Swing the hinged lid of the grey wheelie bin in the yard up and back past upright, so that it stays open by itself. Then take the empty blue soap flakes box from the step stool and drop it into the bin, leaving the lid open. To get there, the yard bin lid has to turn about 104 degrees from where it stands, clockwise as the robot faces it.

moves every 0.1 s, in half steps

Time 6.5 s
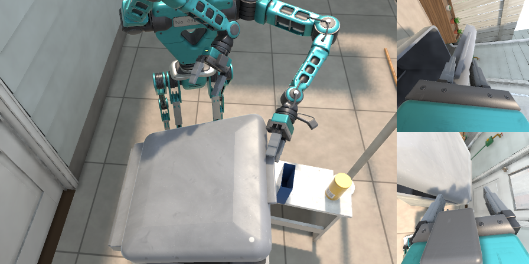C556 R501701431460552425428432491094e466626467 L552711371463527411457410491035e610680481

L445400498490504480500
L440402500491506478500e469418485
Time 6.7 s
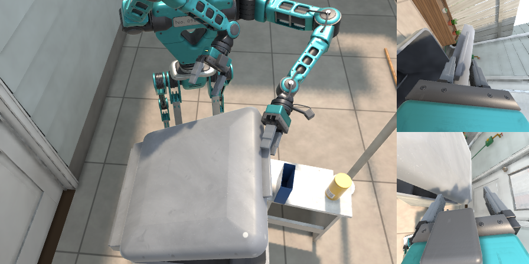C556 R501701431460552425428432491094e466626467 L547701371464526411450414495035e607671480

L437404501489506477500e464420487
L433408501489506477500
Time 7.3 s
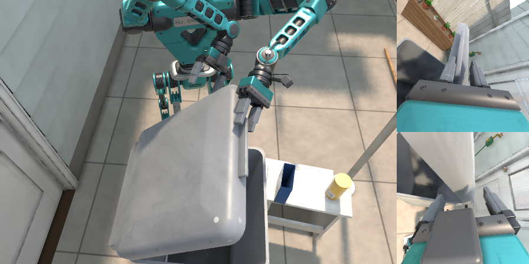C556 R501700431460552425428432491094e464626467 L528675373465526410431428506035e592645478

R471478459499500488500 L435440502493506483540
R462470444498500486484 L435444502493506483540
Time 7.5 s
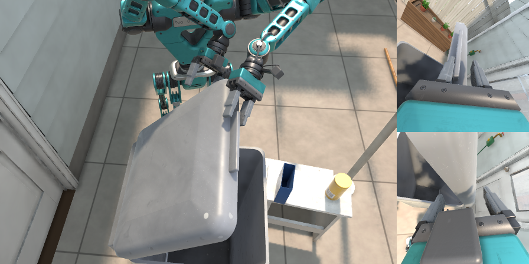C556 R497697426462554424424435492094e459624465 L519667374464526410426434510044e585638478

R453466445498500486500 L434446504494504484540
R448464455499500484500 L432446503494504484540
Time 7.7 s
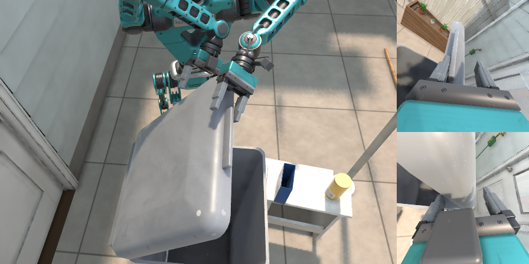C556 R493694420465555424421439492089e450623464 L512661374465527410422439512064e578631479

R446464474499500484500 L445440505494504484500e439458515
R439460484497502483500 L469430510495502487500e460466523
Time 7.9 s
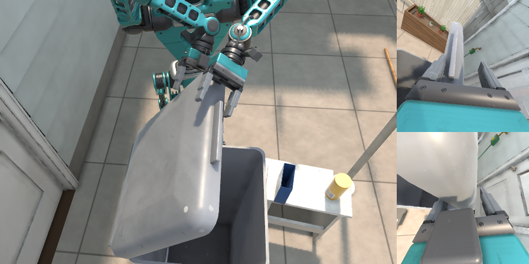C556 R487690419470558424417445490079e440621464 L506654375465527410419444515082e570626481

R431460487496504480500e394498509 L497426516498502490500e499480526
R418458490495506478500e377512508 L517430526e539502521
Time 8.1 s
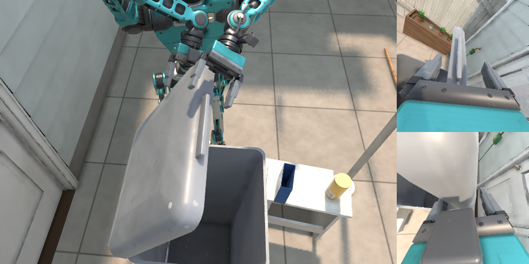C556 R481685419476559423413451490079e428620466 L505646377465527410417447516094e569624484

R410460493496506476500e362532505 L546454529502500496500e564514519
R403462494497506474500e354556508 L573490524e571518527
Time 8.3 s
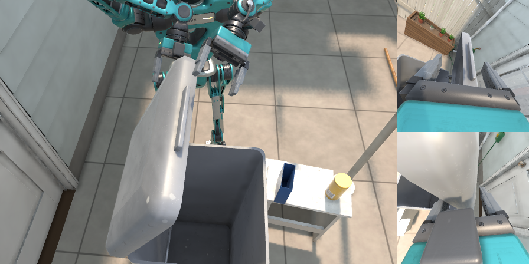C556 R472680420482561423409460490079e413623467 L510640381466528410416448516094e576625486

R399468494496508471500e354578514 L587528522503502495500e580528532
R397472493496508471500e364592526 L594558525504502491500e590546530
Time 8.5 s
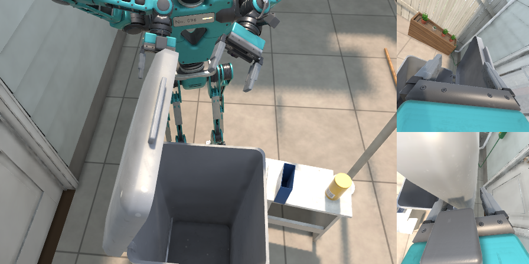C556 R462676421489562422405470490079e395632469 L519642384466529411415450516094e585628490

R397478493496508471500e375608534 L594582525505502489500
R400484492496508471500e392618541 L584596524508502488500e577556525
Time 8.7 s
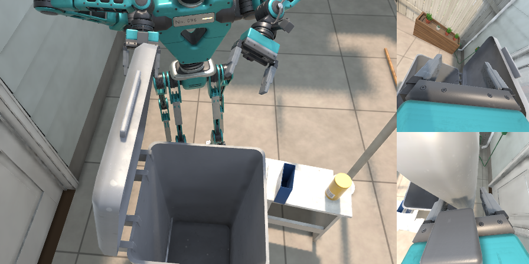C556 R454674421494562422403478490079e381644473 L528648387466531411414452516094e595634493

R399490494497508470500e411626548 L573604524509502486500e569562522
R401496493499508471500 L569608522507502486500e560562522
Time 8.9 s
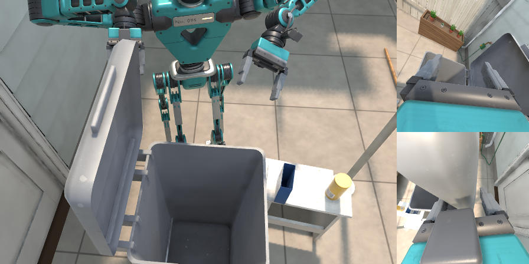C556 R441672422503561421401492490079e370658479 L539661391467536413411457515094e603641496

R399502494499508471500 L565614522509502486500e556568522
R399506494499508471500 L561614520510502485500e549570519
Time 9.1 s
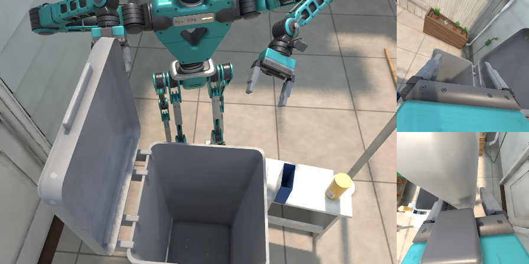C556 R431672423509560420400503491078e363673486 L546673394469540414409461515094e609648499

R401512493499508471500 L557616520510504485500e543572521
R409514492499508473500e495598562 L555618520510504485500e534568521
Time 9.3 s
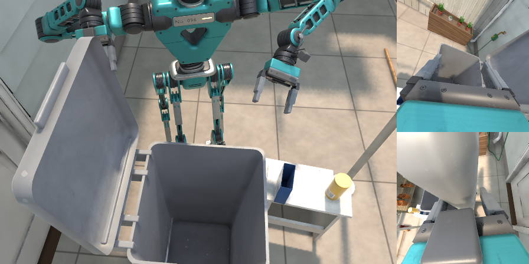C556 R420673424516557420401514491078e361687494 L552686397470544416407466515094e614656501

R419518493500506478500 L555620520510504485500e531566524
R431518491500506482516 L552620520510504485500e525560523
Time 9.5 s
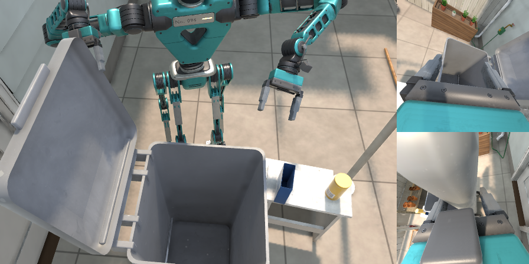C556 R412674425521555419403522491078e361697501 L558699400471549418406471516094e617664504

R444516491501506485500 L550620520510504485500e520554523
R459514489502506487500 L549620519510504485500e516554518
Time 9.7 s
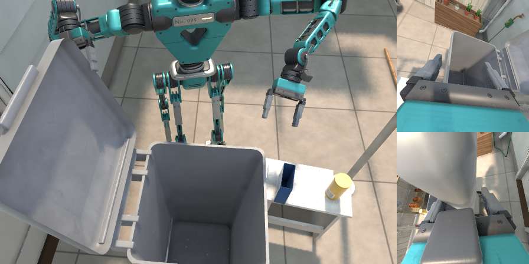C556 R406676425524553419404528490090e362703505 L564712402473553420404476516094e620670506

R472510489502506492500 L549622519510504485500
R484506488503506495500 L549622519510506485500
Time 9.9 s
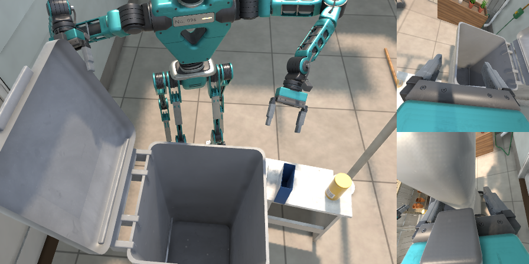C556 R403677425525552419405531490094e363706507 L569725405475557422403481517094e621675508

R491502491 L547622518509506486500e506540507
R496498500 L546622520509506486500e502540501
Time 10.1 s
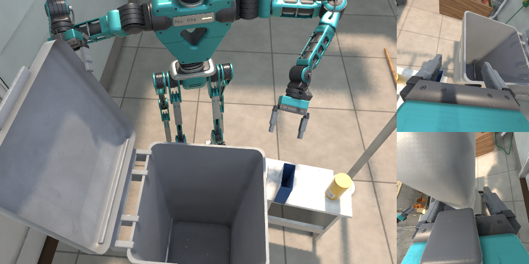C556 R402677426526552419406532491094e363707507 L574738407476561424403486519094e621679508

R498492514 L546622520509504486500
R499484530 L544620519509504486500
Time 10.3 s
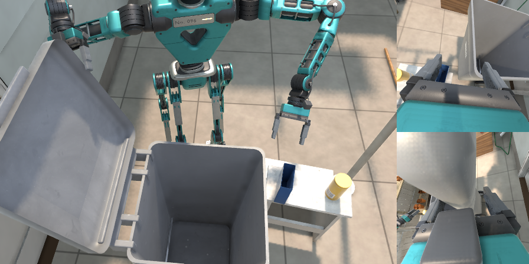C556 R402676427525553419406532492094e363707507 L580752409478565427403490521094e622683508

R500482551e501498512 L543620521510506489500
R499480562e501496521 L542620522510506489500
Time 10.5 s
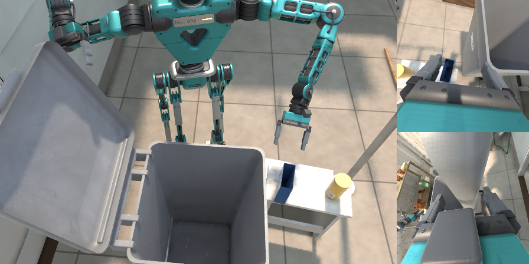C556 R402674433524553419406532493094e363707508 L584766412479568430403494523094e621687506

R499480562e500494522 L542618520507504490500
R498480559 L540616519507504490500
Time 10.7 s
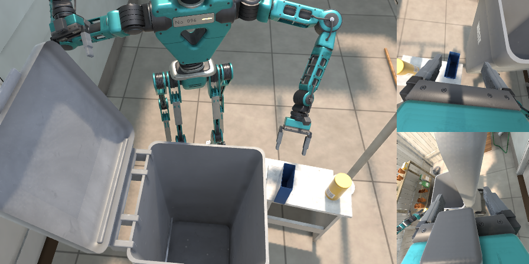C556 R401672439524553419406532493094e364707511 L589779414481571432403497525094e620693504

R498482555 L536604517
R500486547e500494509 L529584514502502496500
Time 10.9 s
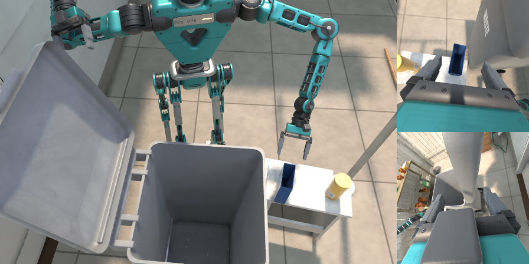C556 R401670444524553419406532493094e364707511 L592788415482573434403499526094e618699503

R501488536e499490515 L520560509
R501492527e500492509 L513538504
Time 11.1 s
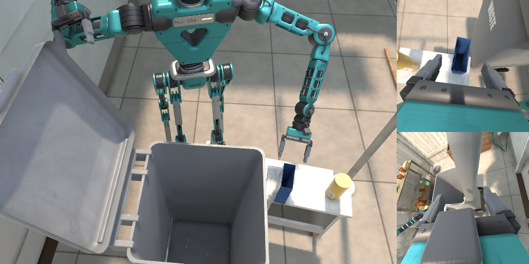C556 R401669450524553419406532493094e363706513 L595798417482573434404500527094e617705503

R499496515e500498500 L506520501
L504506502
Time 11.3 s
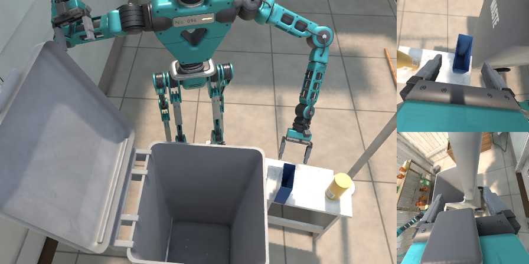C556 R401668452524553419406532493094e363706513 L596800417482573434404500526094e617707503

hold
hold
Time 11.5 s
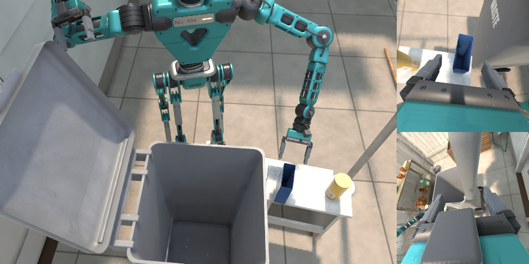C556 R401668452524553419406532493094e363706513 L596800417482573434404500526094e617707503

L498502499500500500489
L496516494
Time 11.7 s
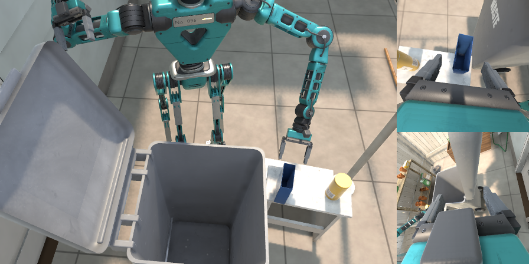C556 R401668452524553419406532493094e363706513 L596800417482573434404500526094e617707503

L495532487500502500481
L493552477
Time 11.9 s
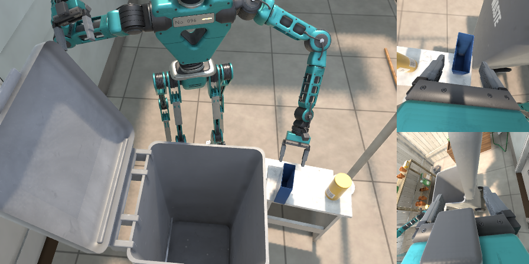C556 R401668452524553419406532493094e363706513 L596805415481573434404500527078e615710501

L490568469500502500500
L490570471
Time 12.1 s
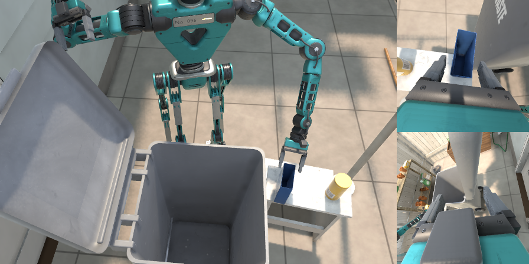C556 R401668452524553419406532493094e363706513 L594813411480573434404499528075e611716496

L492560474501500498484
L495544482501500498500
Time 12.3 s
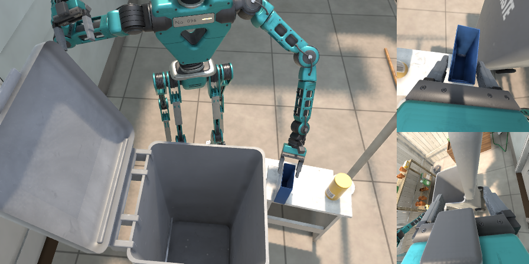C556 R401668452524553419406532493094e363706513 L594819409481573435404500528061e605721492

L497530488
L498516495
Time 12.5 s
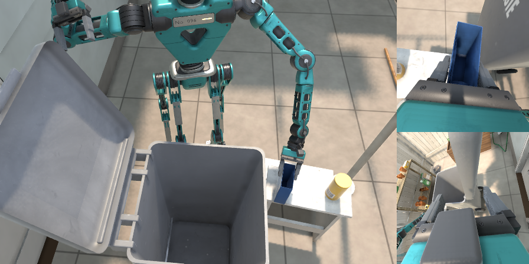C556 R401668452524553419406532493094e363706513 L593822408481573435404500528059e602724490

hold
hold
hold
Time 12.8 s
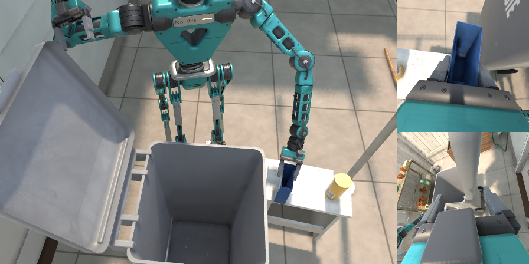C556 R401668452524553419406532493094e363706513 L593822408481573435404500528059e601725490

L500498500500500500497
hold
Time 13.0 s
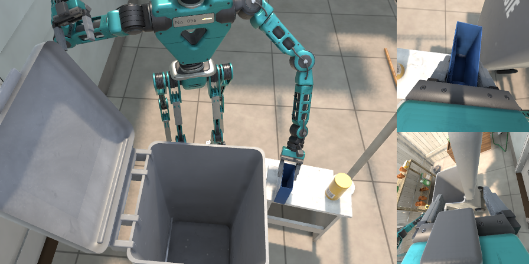C556 R401668452524553419406532493094e363706513 L593822408481573435404500528056e602725490

L503500499500500500497
L503500499500500500497
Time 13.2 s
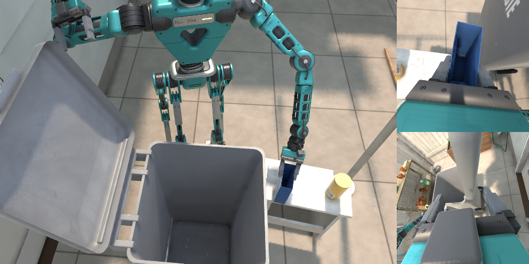C556 R401668452524553419406532493094e363706513 L593822408481573435404500528054e602725490

L500500500500500500497
hold
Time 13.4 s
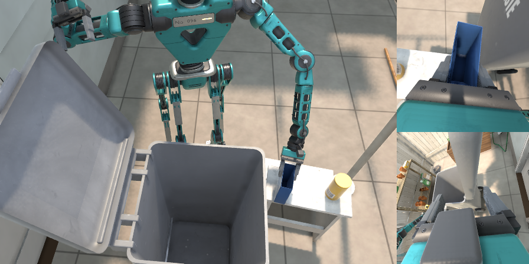C556 R401668452524553419406532493094e363706513 L593822408481573435404500528054e602725490

L500494500500500500497
L500482500
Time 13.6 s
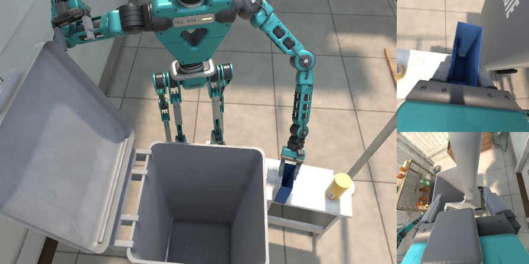C556 R401668452524553419406532493094e363706513 L593821408481573435404500528053e602724490

L501462498
L498440499
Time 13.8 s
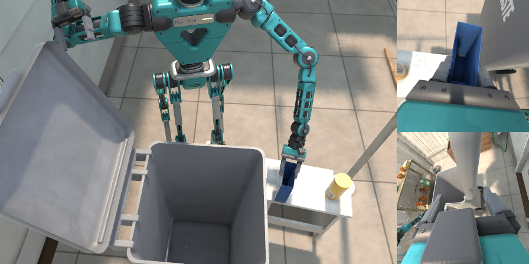C556 R401668452524553419406532493094e363706513 L593818407481573435404500528053e605721491

L499418497
L497402496
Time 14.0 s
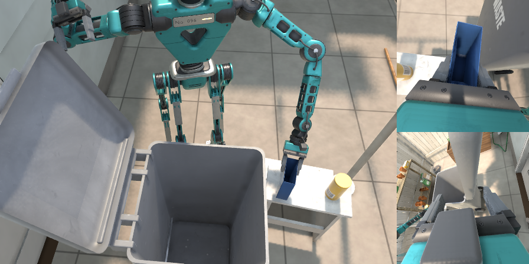C556 R401668452524553419406532493094e363706513 L593806407481573435404500528053e609714492

L495394496
L495394496
